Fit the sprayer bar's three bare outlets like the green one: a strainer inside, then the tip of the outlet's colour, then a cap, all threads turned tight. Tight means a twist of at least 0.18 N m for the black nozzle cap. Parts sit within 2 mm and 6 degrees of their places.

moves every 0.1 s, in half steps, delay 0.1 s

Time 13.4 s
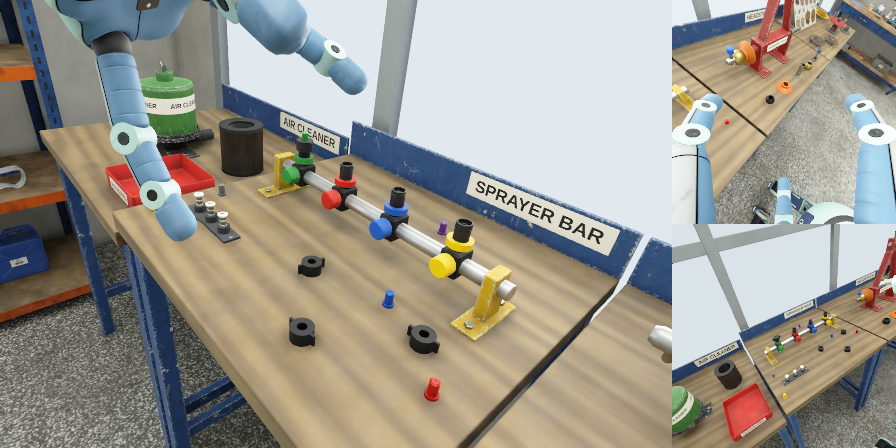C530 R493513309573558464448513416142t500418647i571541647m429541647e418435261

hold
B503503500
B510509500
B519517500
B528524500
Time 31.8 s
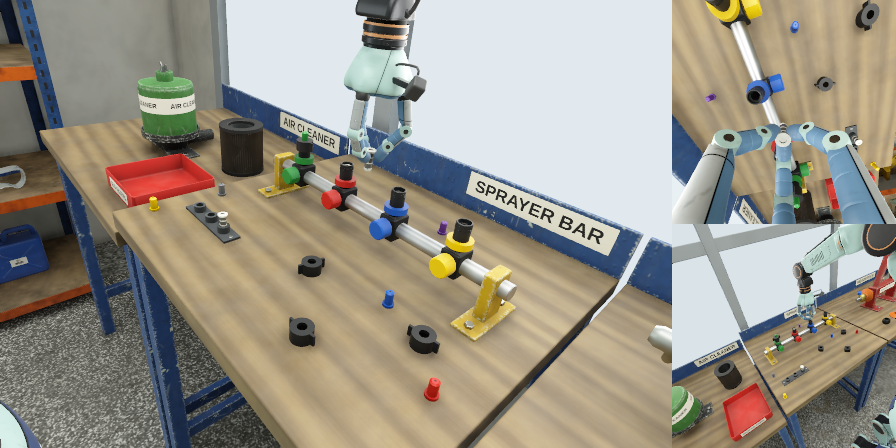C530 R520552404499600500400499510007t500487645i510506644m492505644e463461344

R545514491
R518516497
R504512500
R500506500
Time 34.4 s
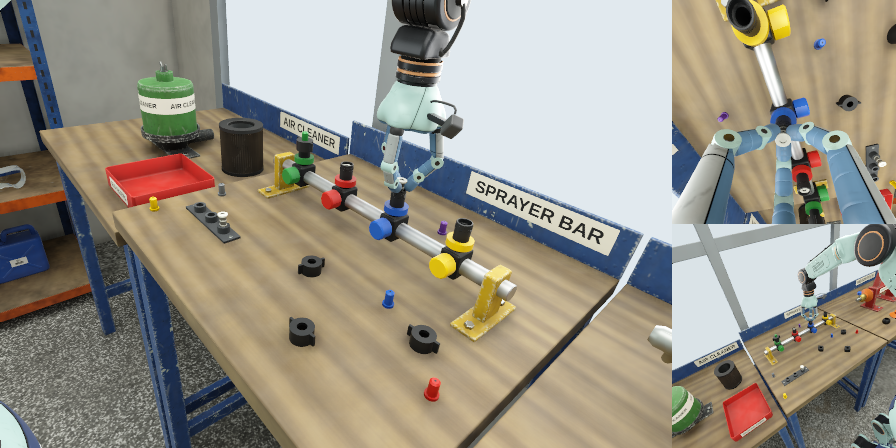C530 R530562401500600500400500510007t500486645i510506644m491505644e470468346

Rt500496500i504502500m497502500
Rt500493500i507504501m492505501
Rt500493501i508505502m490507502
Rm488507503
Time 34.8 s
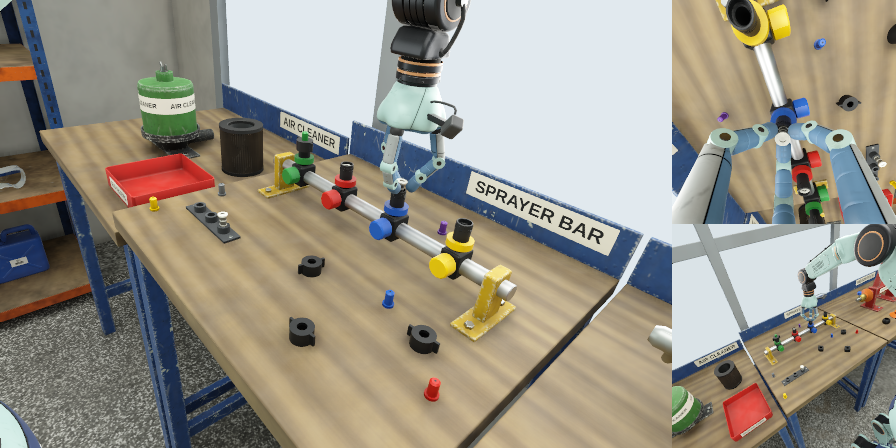C530 R530562401500600500400500510015t500482645i514508645m489506644e470468346

Rm495503501
hold
hold
R492492501500502500500
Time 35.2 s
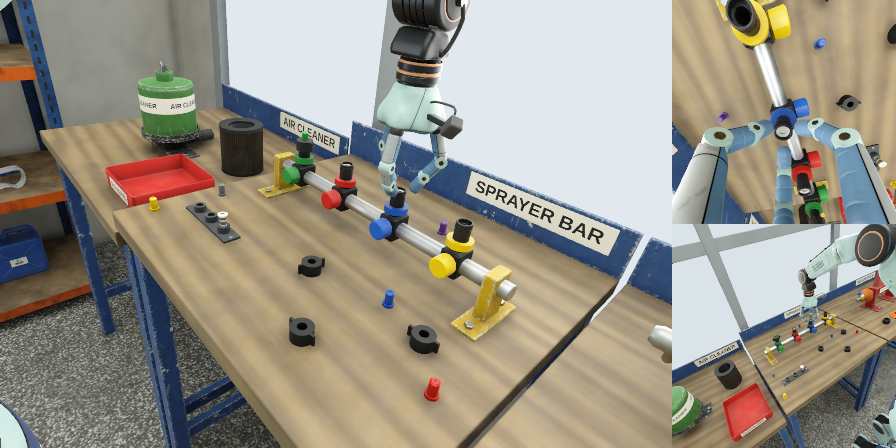C530 R530562401500600500400500510030t500477646i519511646m479512646e470468346

R478480502500508500500i501500500
R452478506500516500500
R421490512500526500500
R401504514500532500500
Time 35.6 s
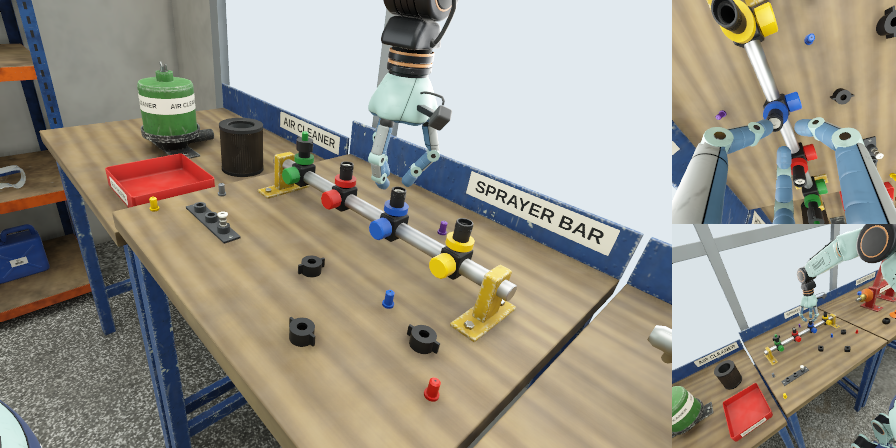C530 R525559402500600500401500516031t500477646i520511646m479512646e467464345

R395514514500534500500
R393520514500534502500
R395522514500534502500
R397524514500534502500
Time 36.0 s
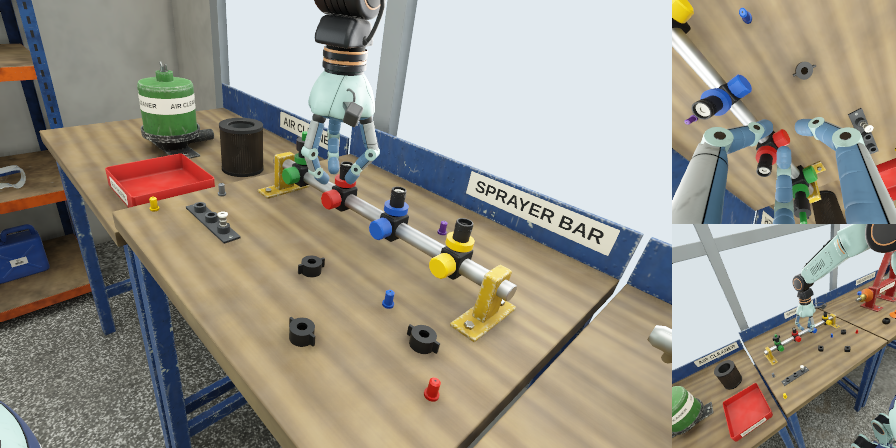C530 R503561405501600500408500540031t500477646i520511646m479512646e456457344

R395528514500534502500
R397530514498534502500
R399532514500534500500
R405534513500532500500
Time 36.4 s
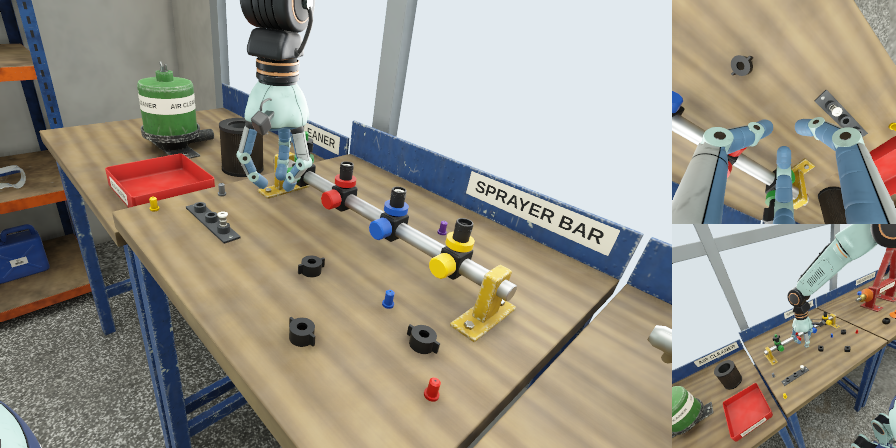C530 R480567408500600500422500562031t500477646i520511646m479512646e448454345

R415538510500528502500
R434538509500520502500
R462532505500510502500
R486522501
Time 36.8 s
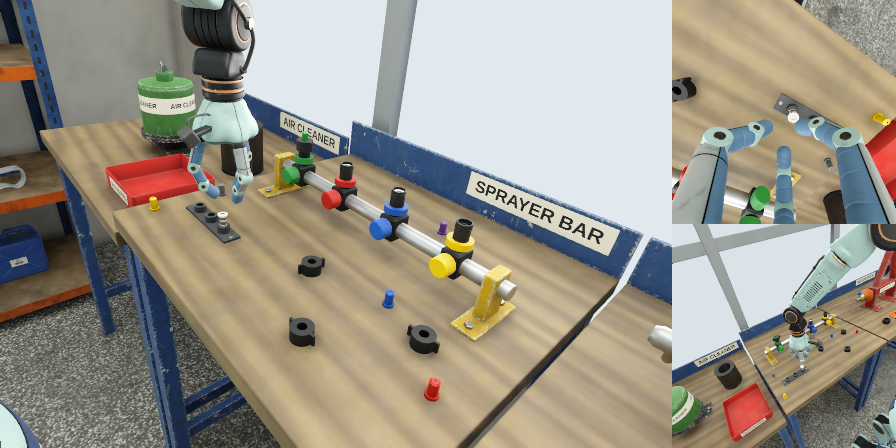C530 R462575411501600500436501577031t500477646i520511646m479512646e442454349

R498514500
hold
R500502500
hold
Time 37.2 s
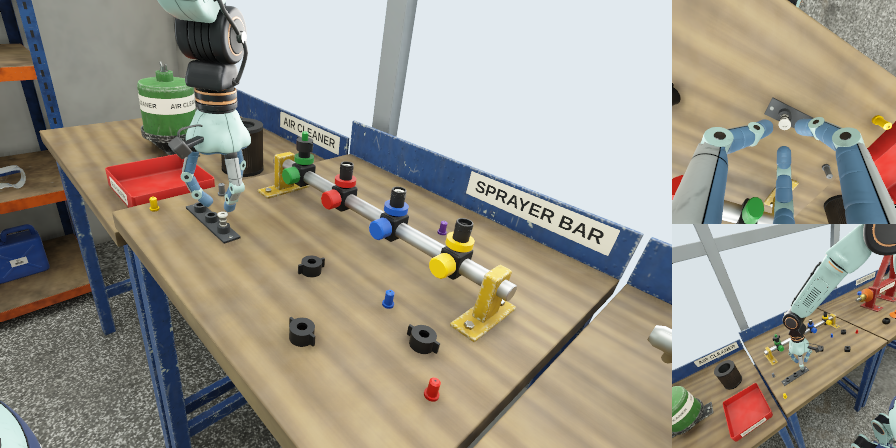C530 R460579411500600500437500577031t500477646i520511646m479512646e442455351

hold
R500520498t500501500i498499500m502499500
R500538498t500503499i496498499m503498499
R500536498t500501500i499500500m502499500
R500522500t500503499i496498498m504498498
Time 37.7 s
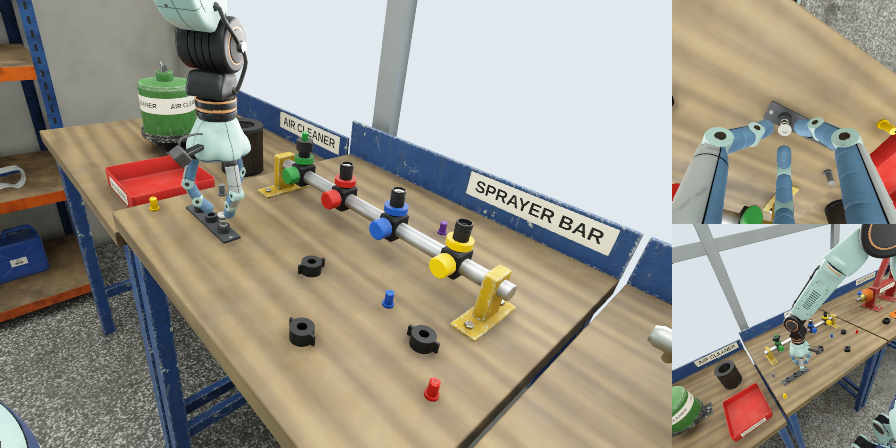C530 R460583410500600500437500577028t500478646i519511646m481511646e443457353

Rt500498501i501501501m499501501
R500504500t500503499i496497499m503498499
Rt500503501i498499501m501499501
Ri497498501m502498501
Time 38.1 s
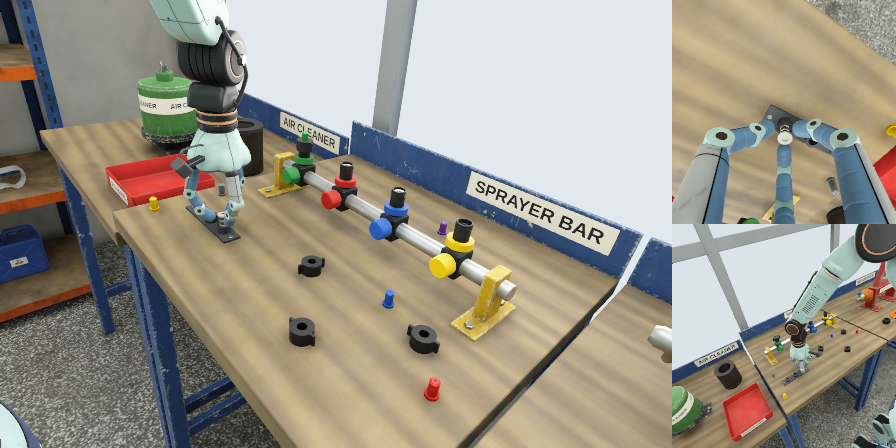C530 R460586410500600500437500577025t500479646i517510646m482510646e443459355

Rt500503501i497499501m502499501
Rt500505500i496498500m503498500
Rt500505500i495497500m504498500
Rt500505500i496497500m504498500
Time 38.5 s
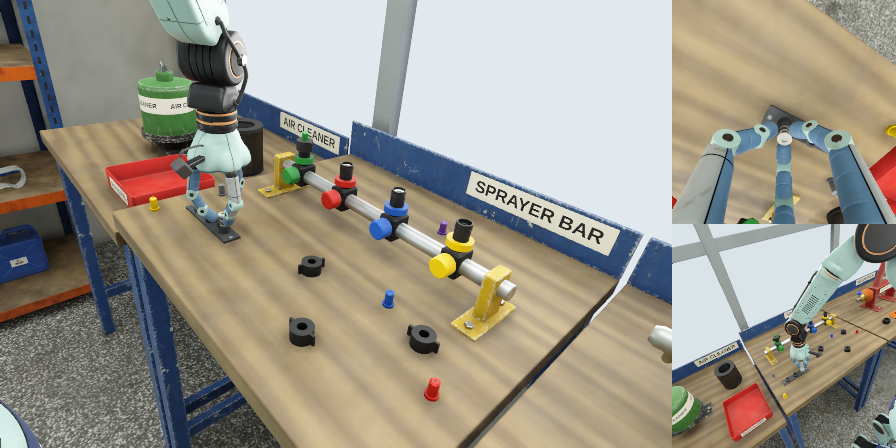C530 R460586410500600500437500577016t500484647i513508647m485508646e443459355

Rt500501499i499499499m501500499
Rt500504497i494497496m505497496
Rt500506496i491495494m509495495
Rm508495496
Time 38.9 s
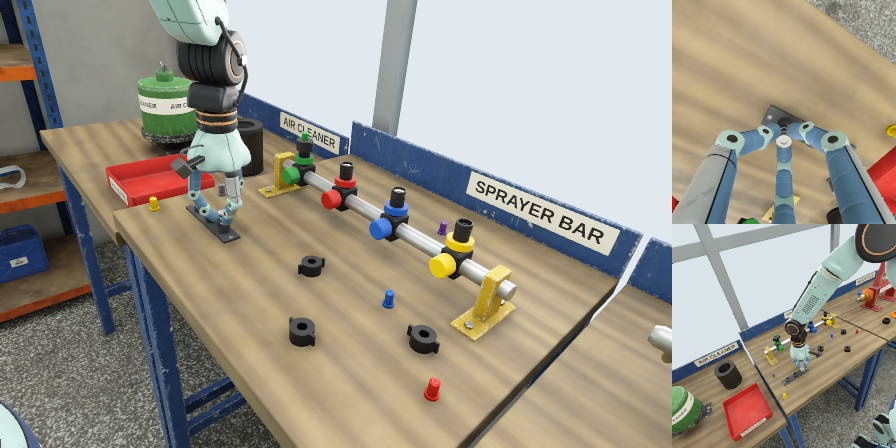C530 R460586410500600500437500577010t500488646i510506646m487507646e443459355

Rt500505498m507496497
hold
Ri493496496
hold
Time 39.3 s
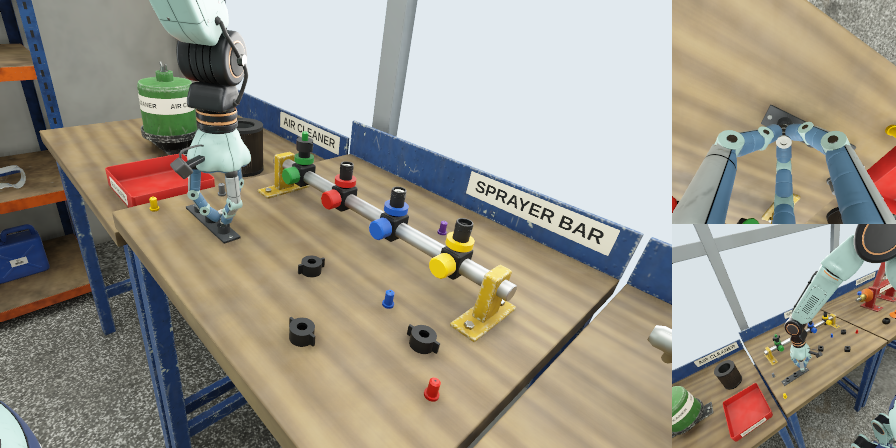C530 R460586410500600500437500577008t500489645i510505645m489507645e443459355

hold
R502476500
R508452497
R537444487
R566448477
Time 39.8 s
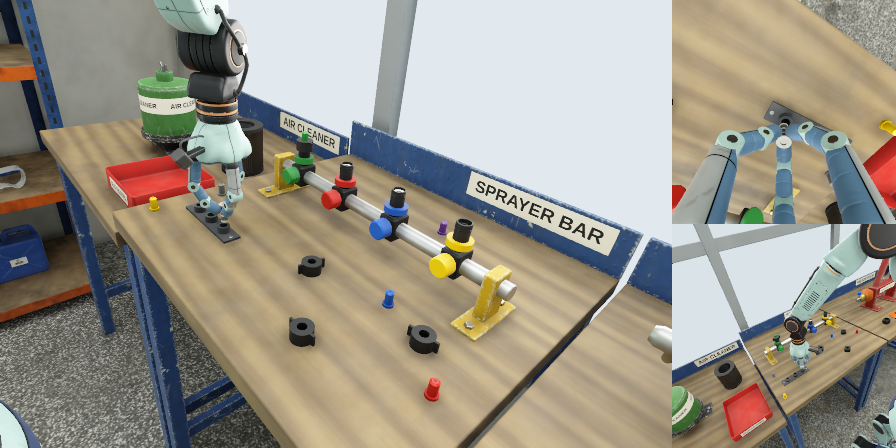C530 R460581410500600500437500577008t500489645i510505645m489507645e443456352

R586454469
R592462467
R592466469
R592468469t500507497i491496495m508495496
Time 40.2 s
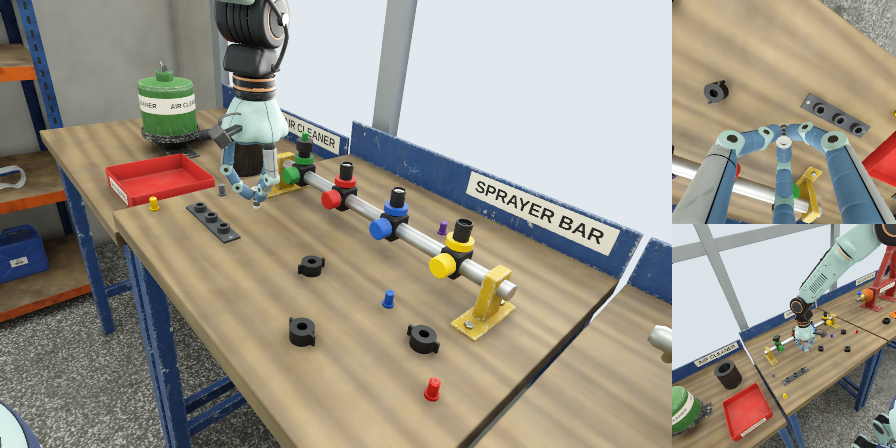C530 R477571404499600500437499577008t500489645i510505645m489507645e447453344

R594468469i490495495m509495495
R592470469t500508496i489494494m510494494
R594472467
R594474467
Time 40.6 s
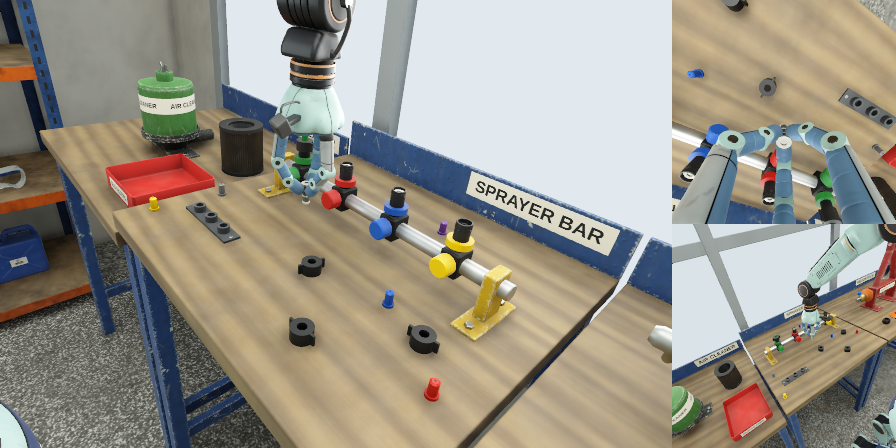C530 R497564397499600500437499577007t500489645i510505645m489507645e453453340

R594474469
R596474469
R596476467
R596478467
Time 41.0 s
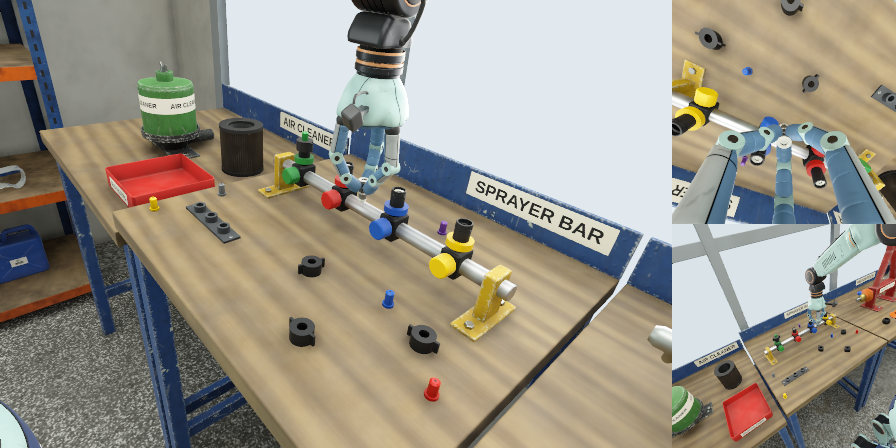C530 R518558390499600500437499577007t500489645i510505645m489506645e461456337

R596480467
R596484469
R588490471
R578496474
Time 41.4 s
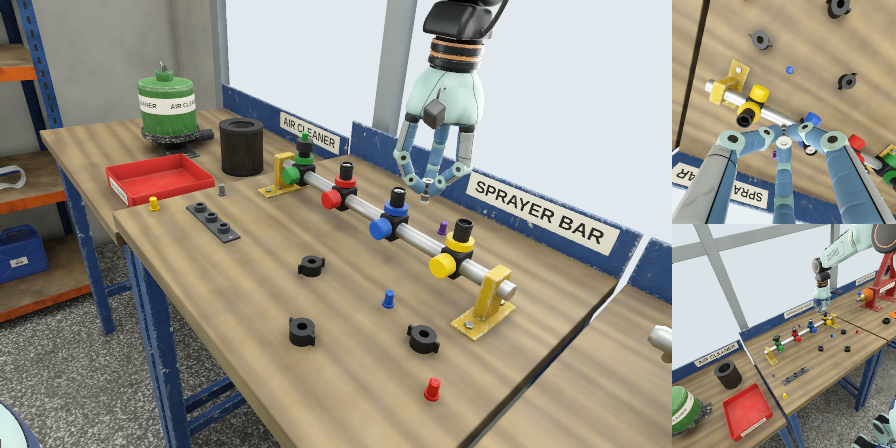C530 R539554383499600500437499577007t500489645i510505645m489506645e471462336

R551504482
R523510492
R508510497
R502506500
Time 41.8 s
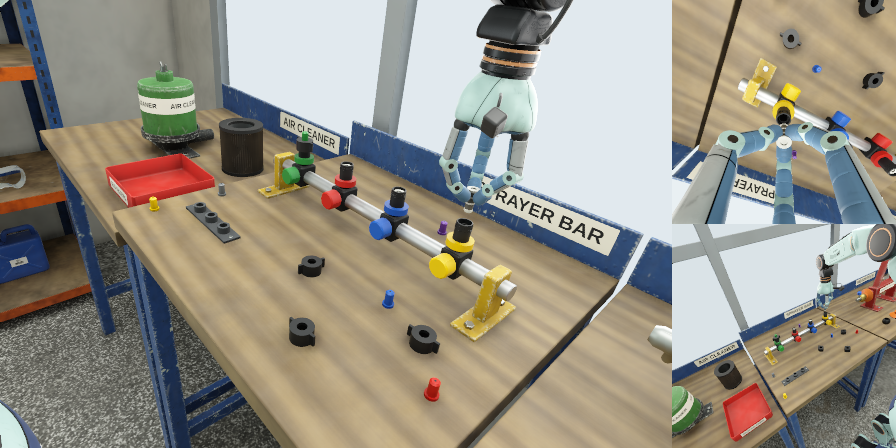C530 R550554378499600500437500577007t500489645i510505645m489506645e478468336

hold
hold
hold
R498502498
R498506496
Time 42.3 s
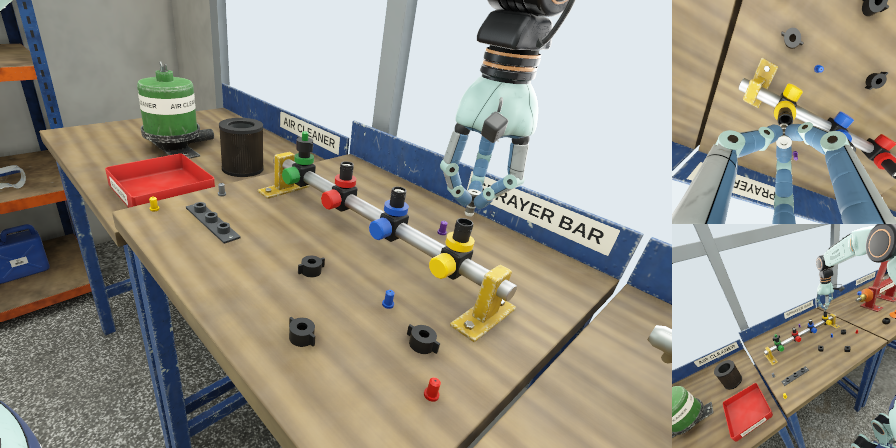C530 R551555378500600500437500577007t500489645i510505645m489506645e479468336

R496508496
R498510498
R498512498
R500512498
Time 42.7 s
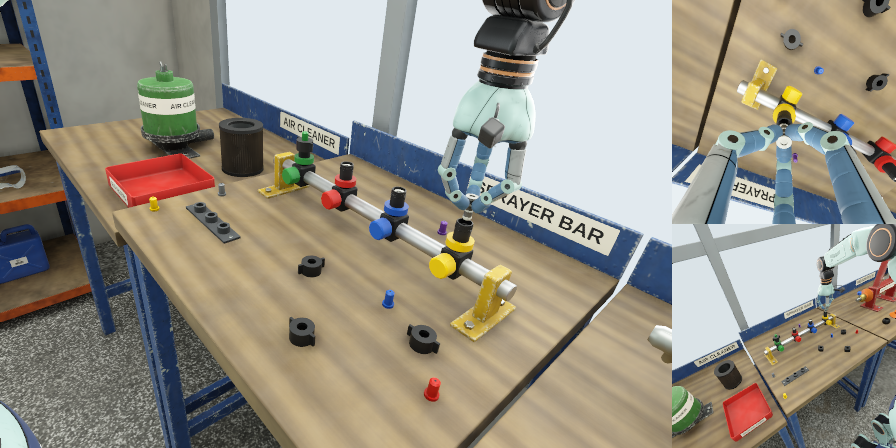C530 R550556378500600500437500577007t500489645i510505645m489506645e478468336

R500512500
R500512500
R500512500
R500510500
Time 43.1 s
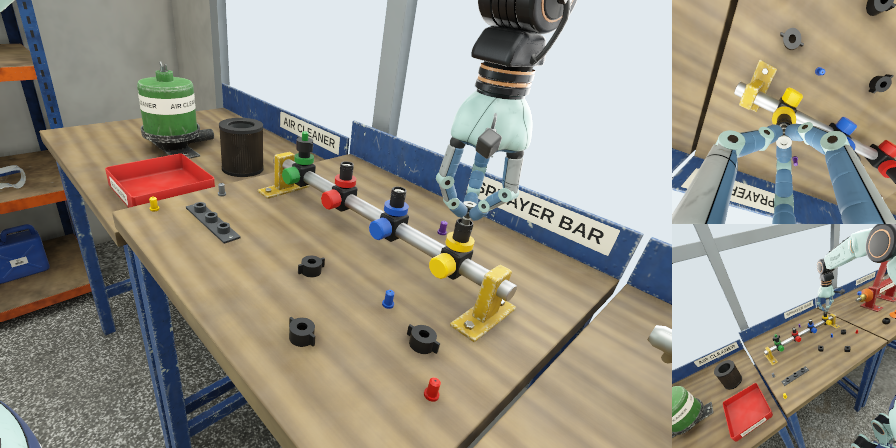C530 R550559377500600500437500577007t500489645i510505645m489506645e479468336

R500512500
R500512500
R500510500
hold
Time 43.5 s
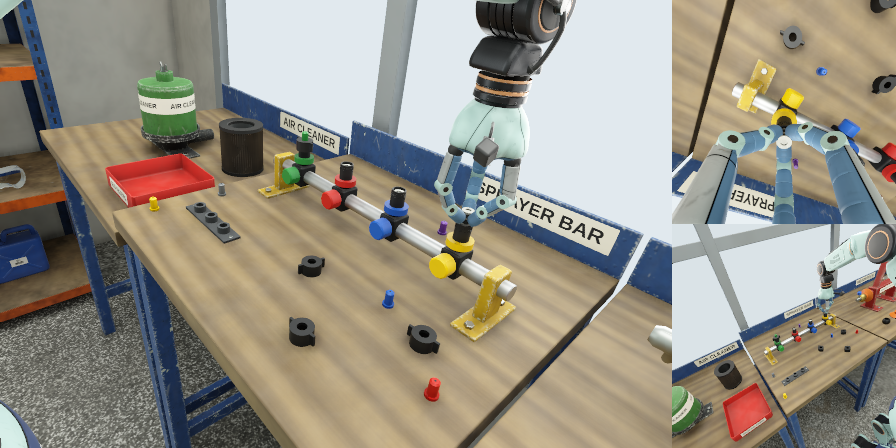C530 R550561378500600500437500577007t500489645i510505645m489506645e479469337

hold
Rt500505498i493497497m507496497
Rt500501499i498499499m502499499
Rt500498500i501501500m499501500
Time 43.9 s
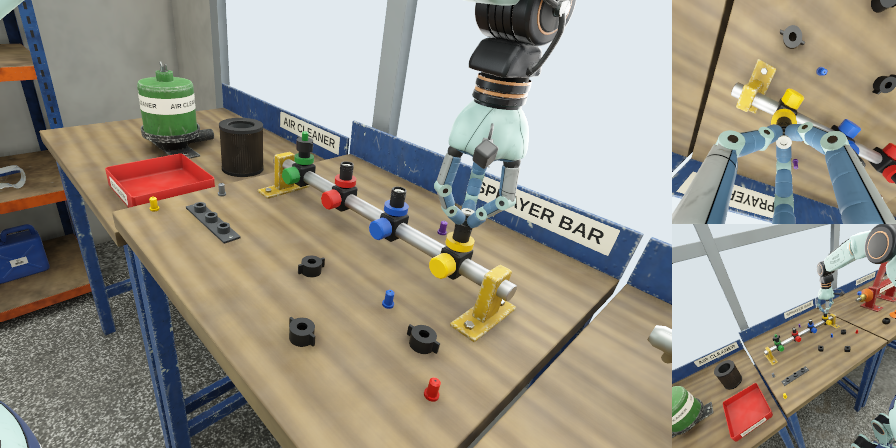C530 R550562378500600500437500577007t500489645i509505645m489506645e479469337

Rt500497500i503502500m497502500
Rt500493500i507504500m494504500
R500504500t500490500i511506501m490506501
Rt500492501m489507502
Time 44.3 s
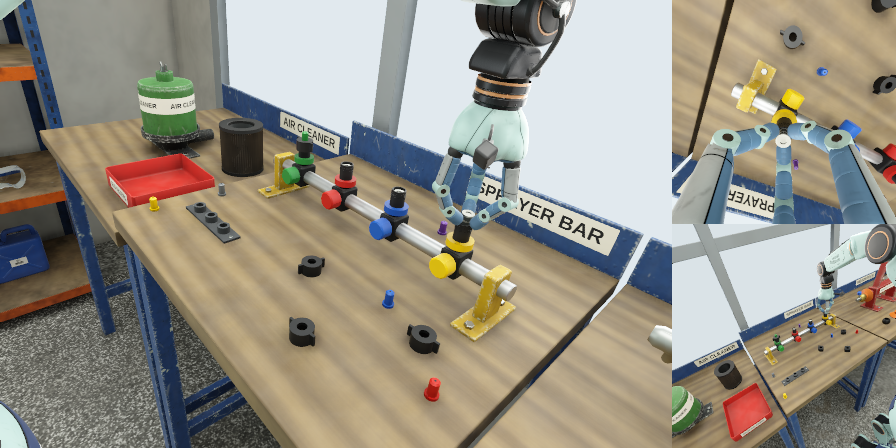C530 R550562378500600500437500577017t500483646i514508645m485508644e479469337

Ri505503501m495503502
Rm500500501
hold
R500496496500502500500m501499500
R495484486500510500500t500504499i495498499m505497498
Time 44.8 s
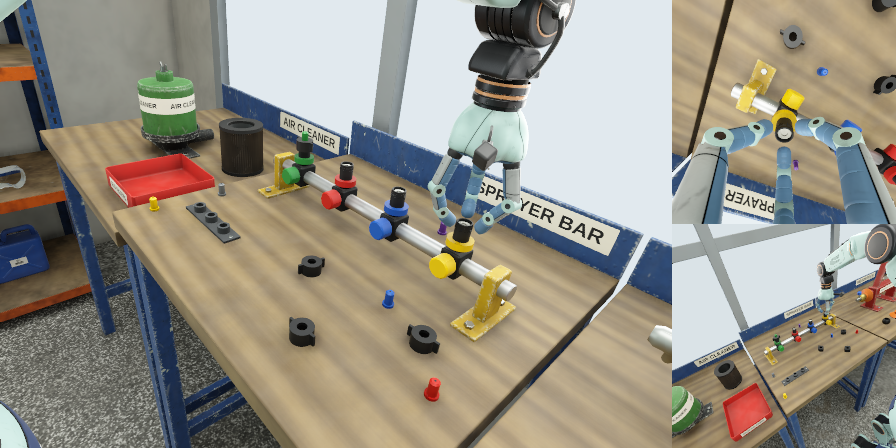C530 R550562378500600500437500577032t500477647i520511646m479512647e479469337

R490478469500520500500t500501500i500501500m501499500
R481492441500534500500t500504498i495497498m506497498
R474514420500546500500t500499501i501500501m500500501
R473528414500552500500
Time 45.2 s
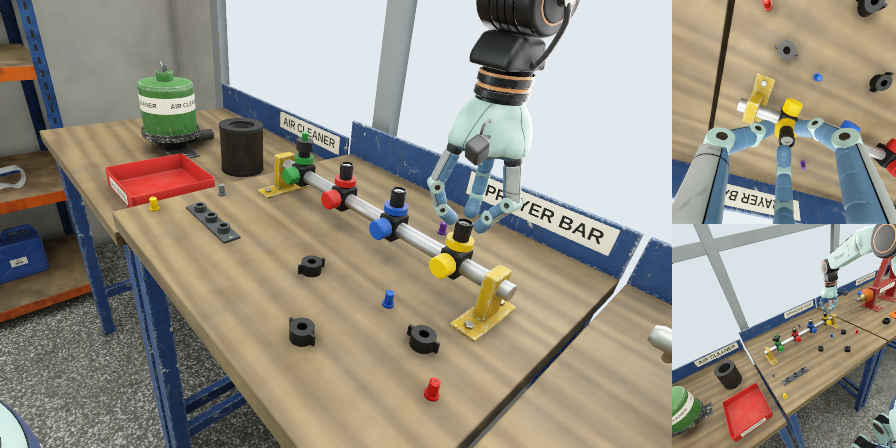C530 R548560371500600500449500586026t500479646i518511646m482510646e476464333

R473534412500554500500t500498501m498501501
R474538416498552500500
R472540418498552500500
R474546420500554500500
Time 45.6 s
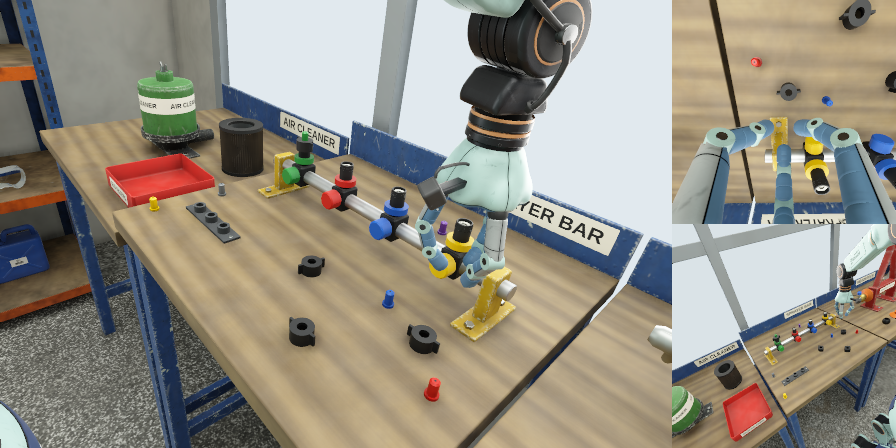C530 R542567352500600500486500599028t500478647i519511647m481511647e473458325

R476548426500548500500
R479548437498538502500
R487542455498526500500
R492534477
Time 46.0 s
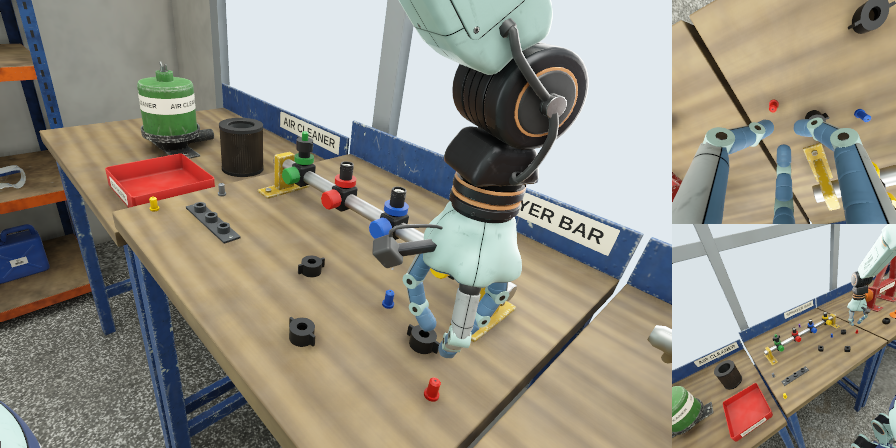C530 R537577336500600500522500598028t500478647i519511647m481511647e473456320

R497522492500502500500
R500510500
R500504500
R500502500
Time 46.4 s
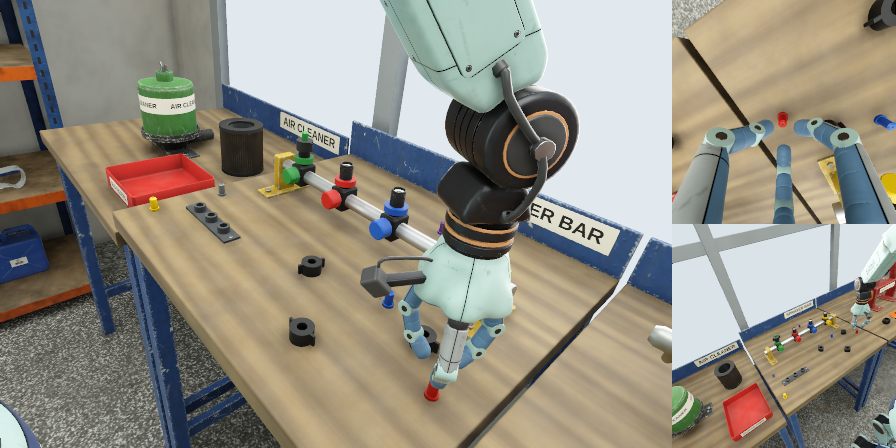C530 R536582333500600500527500596028t500478647i519511647m481511647e475458319

hold
hold
R500522498t500502500i498499500m502499500
R500542494t500504499i496498498m504498498
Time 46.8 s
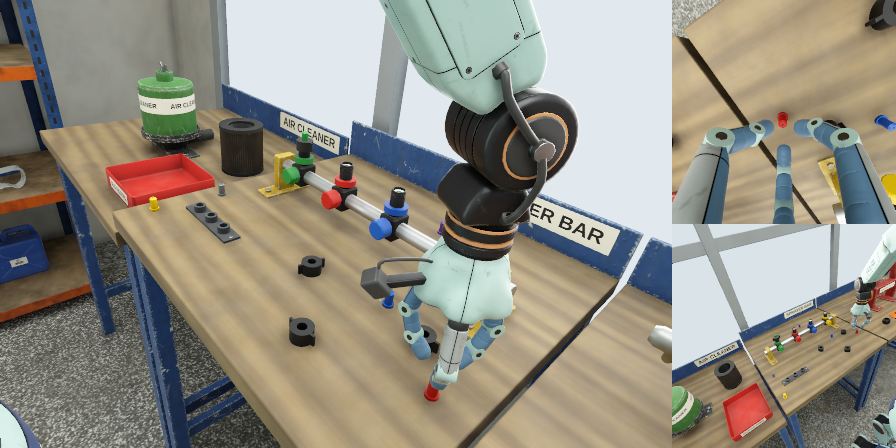C530 R536583333500600500527500596028t500478647i519511647m481511647e476458319

R500540496t500501500i499500500m501500500
R500524498
R500512500m499500501
R500504500
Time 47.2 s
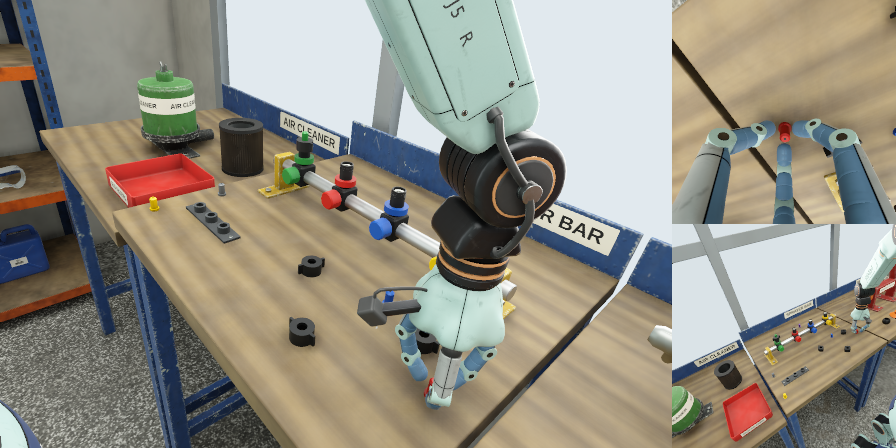C530 R536590332500600500527500596024t500480646i517510646m483510646e479461320

hold
Rt500505500i496498500m504498500
hold
Rt500505500i496497500m505498500
Rt500505500i496497500m505497500
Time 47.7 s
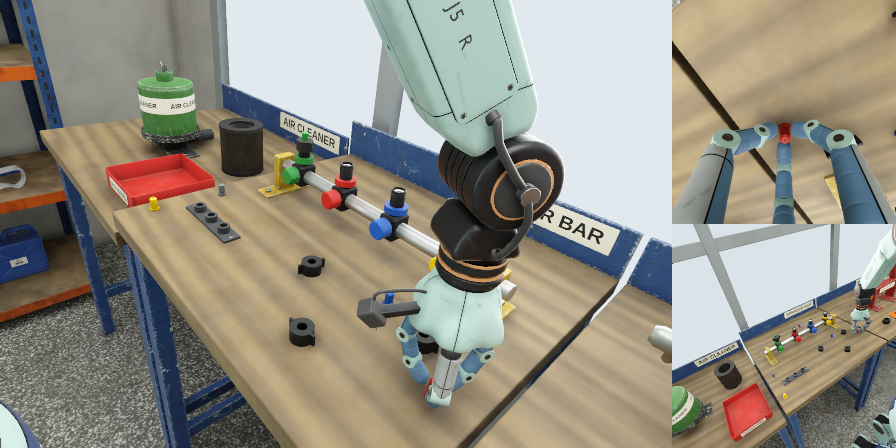C530 R536590332500600500527500596017t500484647i514509647m486508647e480462320

Rt500505500i496497500m504497500
Rt500505500i495497500m505497500
Rt500501499i499499499m502499499
Rt500505497i492496495m508495495
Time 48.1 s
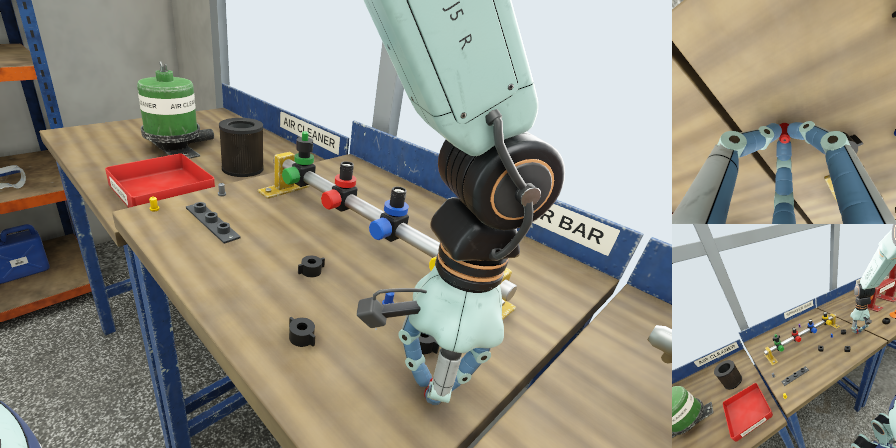C530 R536590332500600500527500596010t500488647i512506648m489506648e480462320

Rt500511494i486492491m514492491
Rt500514492i482490488m518490488
Ri483491489
Rm517490489
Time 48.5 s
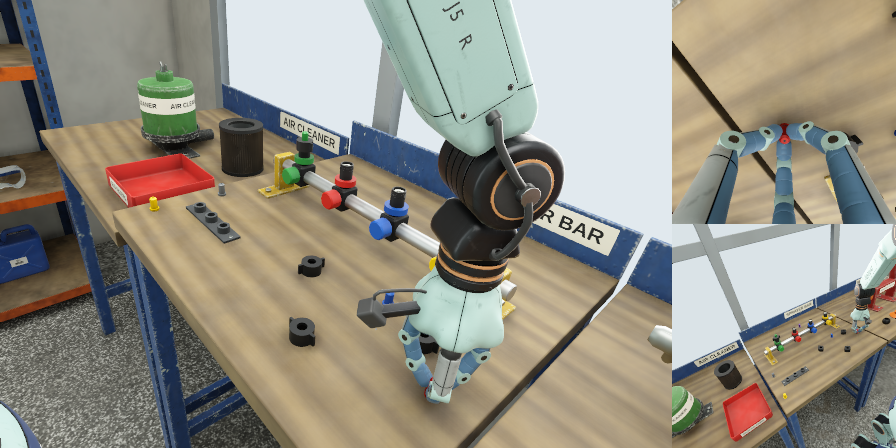C530 R536590332500600500527500596007t500489646i511506646m490506646e480462320

Rt500512494
hold
hold
R497480510
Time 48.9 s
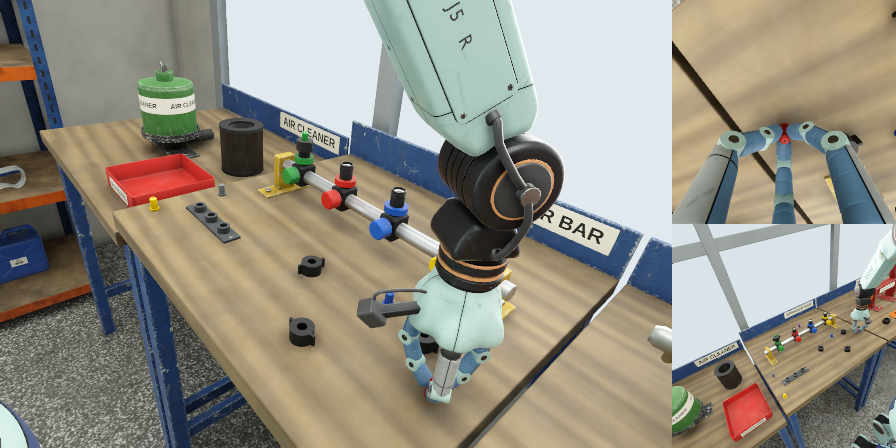C530 R536590332500600500527500596007t500489646i510506646m490506646e480462320

R494460525
R488450551
R479450572
R476452586
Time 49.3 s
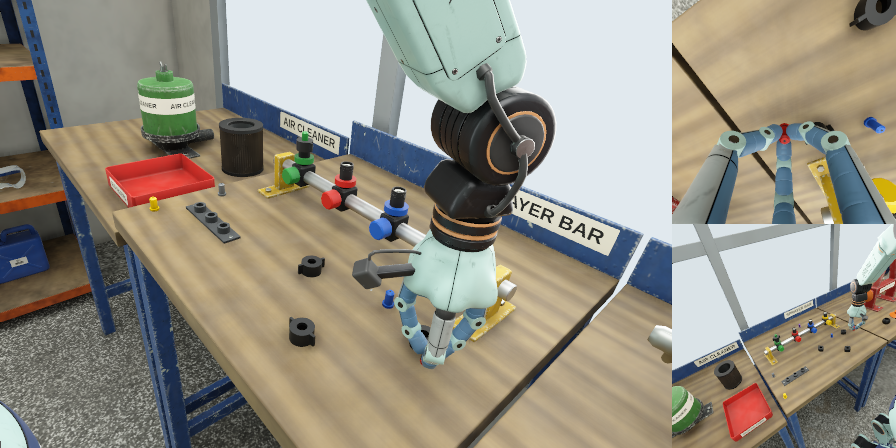C530 R534582340501600500527500596007t500489646i510506646m490506646e475458322

R477456590
R477458590
R477458592
R477462590
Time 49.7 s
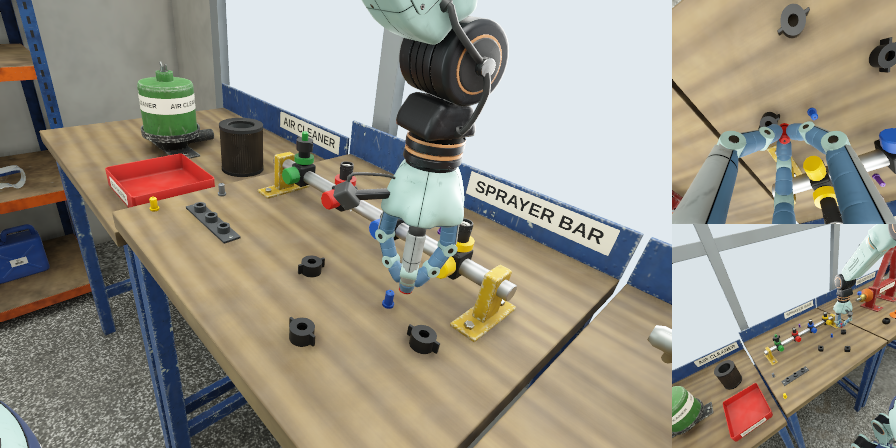C530 R528572359501600500527500596007t500489646i510506646m490506646e468455327

R475464592
R475464592
R475466590
R475468592
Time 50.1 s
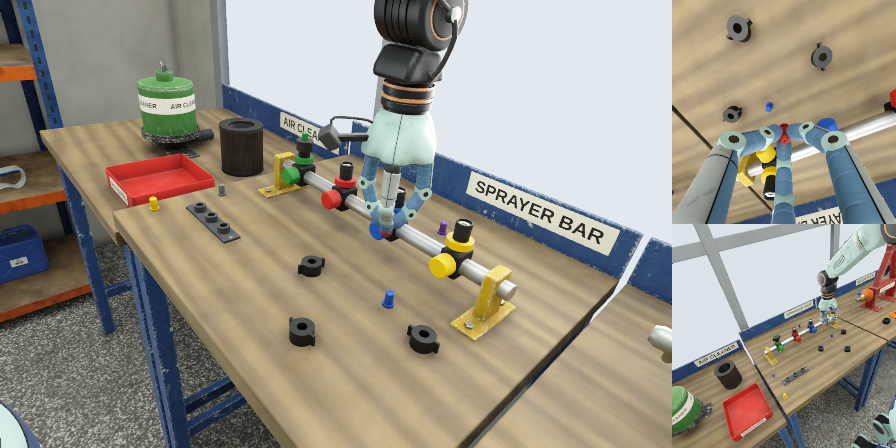C530 R523564379501600499527500596007t500489646i510506646m490506646e464455334

R475468594
R477470594
R475472596
R475476596
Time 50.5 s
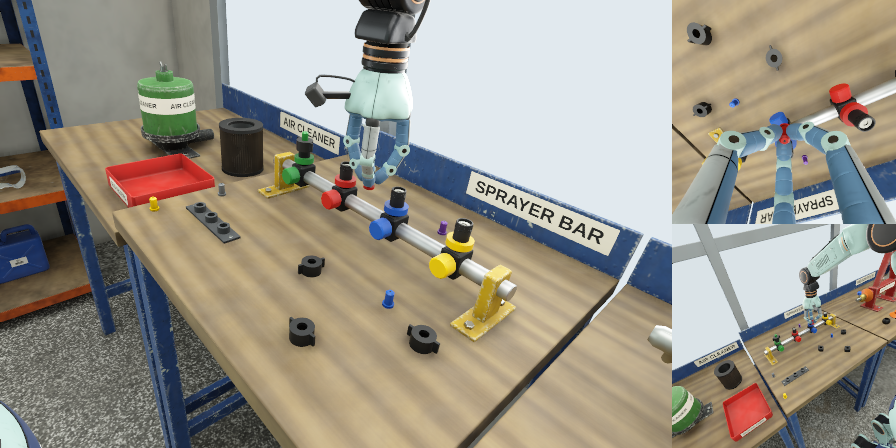C530 R518557400501600499527500596007t500489646i510506646m490506646e462459342

R475480594
R477492588
R480502574
R487512545
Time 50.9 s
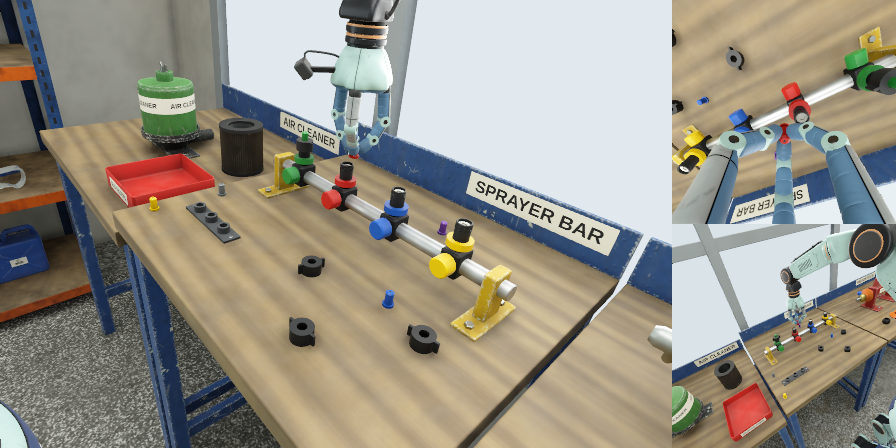C530 R512554419500600499527501596007t500489646i510506646m490506646e462466352

R495516518
R498512504
R500508500
hold
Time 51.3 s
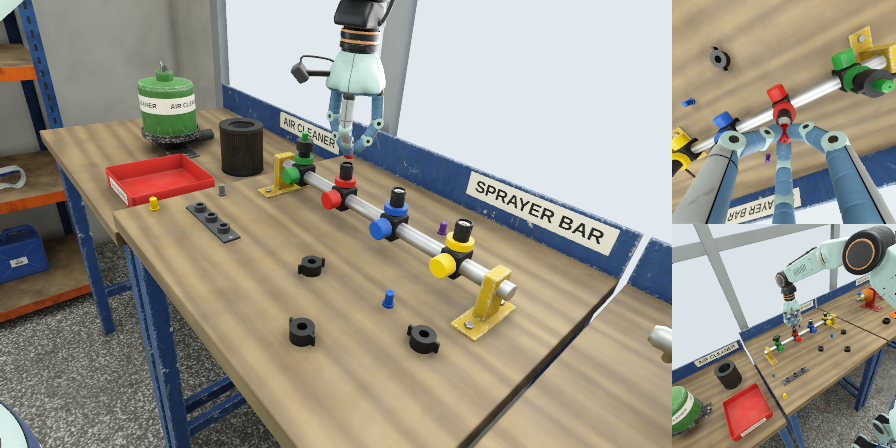C530 R511557424500600500527500596007t500489646i510506646m490506646e462470356

hold
hold
R500500500
R498504500
R498510498
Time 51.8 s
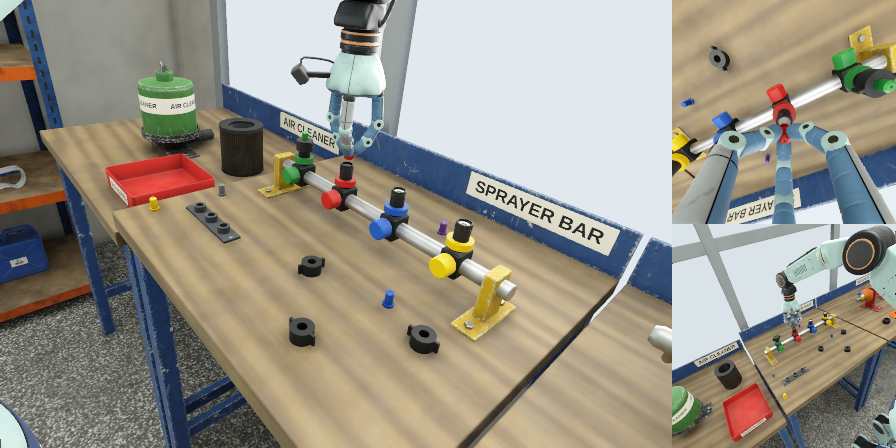C530 R511557424500600500527500596007t500489646i510506646m490506646e462470356

R498512498
R498512498
R500510500
R500510500
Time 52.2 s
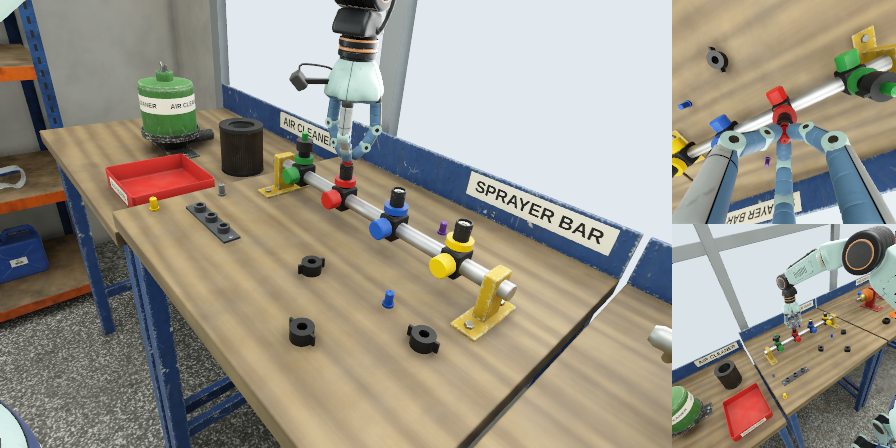C530 R511560423500600500527500596007t500489646i510506646m490506646e462470356

R500512500
R500510500
R500500500
hold
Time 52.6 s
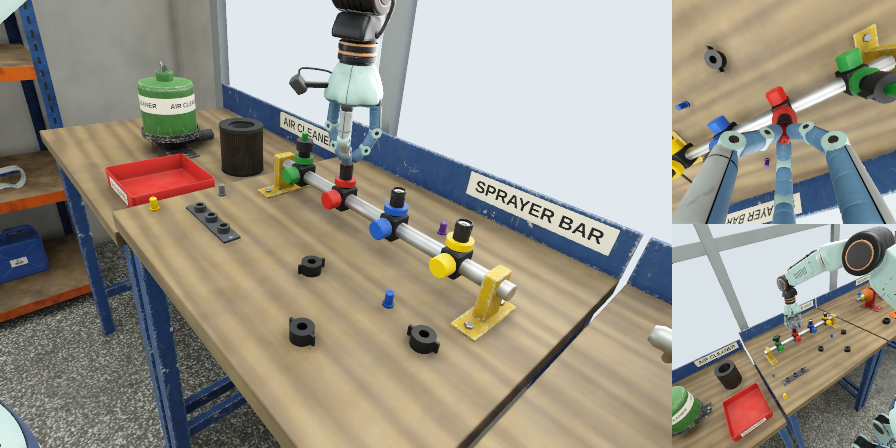C530 R511561423501600500527500596007t500489646i510506646m490506646e462470356

hold
hold
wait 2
Rt500511494i486492492m516492491
Rt500505497i493496496m507496496
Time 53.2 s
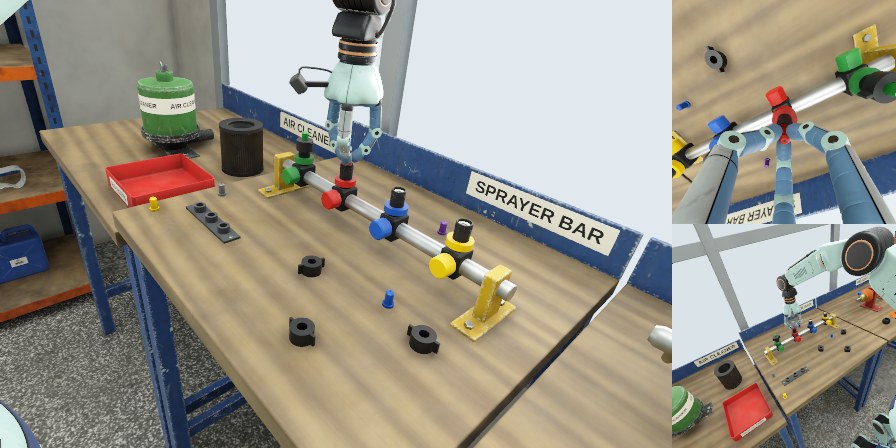C530 R511561423500600500527500596007t500489646i510506646m490505646e462470356

Rt500499500i501500500m499500500
Rt500497500i502501500m498501500
Rt500496500i503502500m496502500
Rt500491500i507505500m492505500
Ri507505500
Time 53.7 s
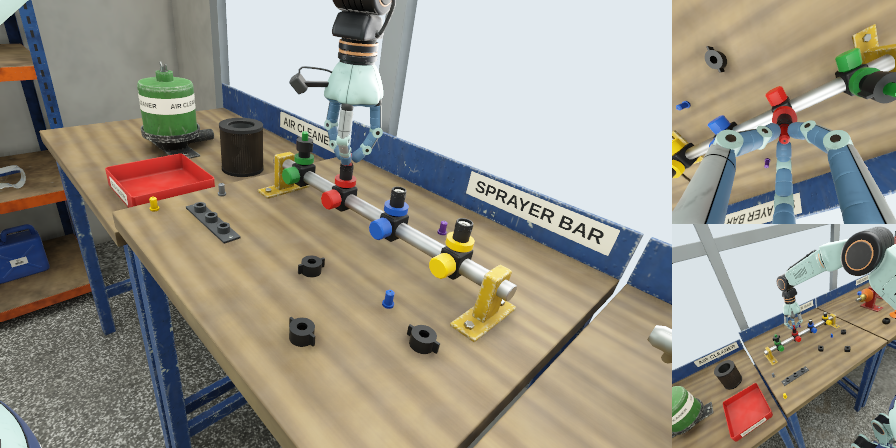C530 R511561423500600500527500596012t500486646i513507646m488507646e462470356

Ri504503500
hold
hold
hold
R498482500
